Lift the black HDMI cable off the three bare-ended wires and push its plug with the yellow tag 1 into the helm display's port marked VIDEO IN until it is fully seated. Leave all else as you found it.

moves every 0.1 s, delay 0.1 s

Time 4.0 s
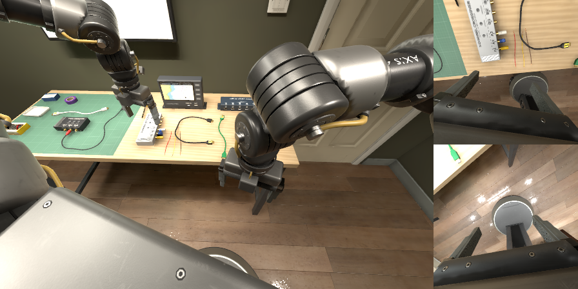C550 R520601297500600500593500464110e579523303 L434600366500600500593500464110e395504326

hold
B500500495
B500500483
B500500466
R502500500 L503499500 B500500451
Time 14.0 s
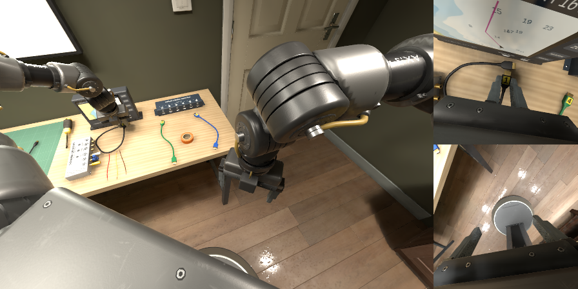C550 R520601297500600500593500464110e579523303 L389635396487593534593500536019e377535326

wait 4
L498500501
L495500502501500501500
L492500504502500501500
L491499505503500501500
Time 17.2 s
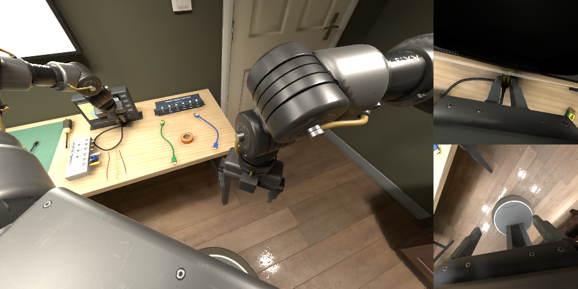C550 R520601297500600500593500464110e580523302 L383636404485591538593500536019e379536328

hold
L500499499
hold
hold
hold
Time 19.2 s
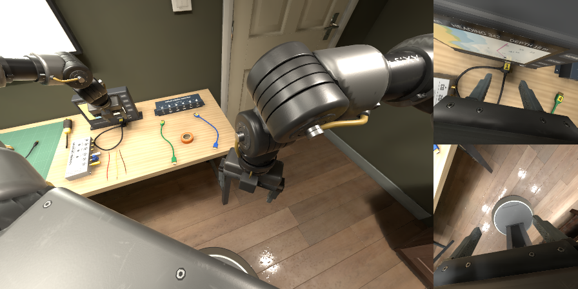C550 R520601297500600500593500464110e579523302 L387624395485591538593500536059e372532320

L510474475
L506484484499500500500
L502493492
hold
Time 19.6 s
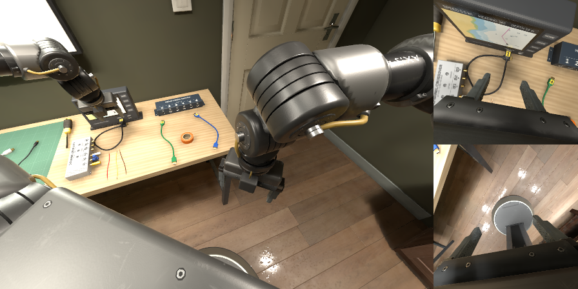C550 R520601297500600500593500464110e579523303 L391613385486591538594500535065e367531312

hold
hold
hold
hold
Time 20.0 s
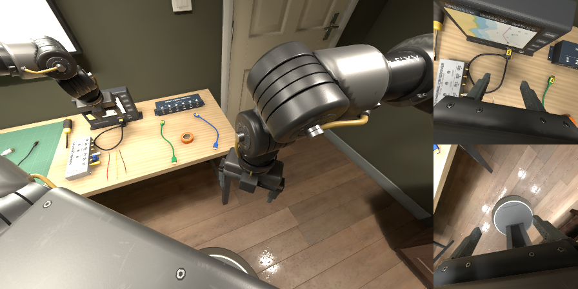C550 R520601297500600500593500464110e580523302 L391613384486592537594500535065e367530312

hold
hold
hold
hold
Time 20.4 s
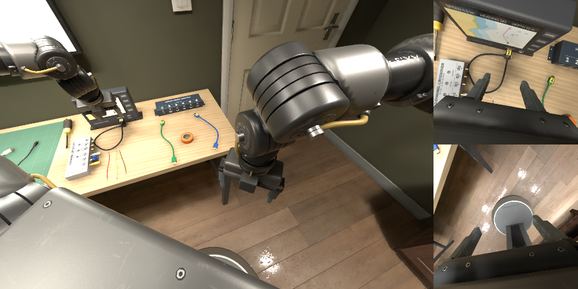C550 R520601297500600500593500464110e579523302 L391613384486592537594500535065e367530312

hold
hold
hold
hold
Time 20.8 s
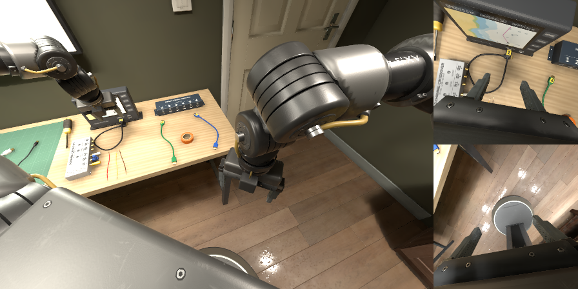C550 R520601297500600500593500464110e579523303 L391613384486592537594500535065e367530312

done
